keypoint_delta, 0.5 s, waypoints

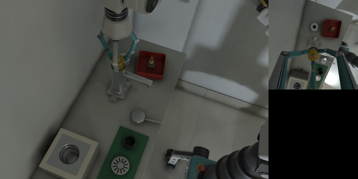R -27 664 493, 0 100 0, 83 0 -56, 34, tips 0 -23 198, 21 12 199, -20 12 199. Base. Camera 840, 3 86 50, 100 -4 0

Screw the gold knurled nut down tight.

R501499500558501506442501493t500523493i468484487m530482488 B500500500
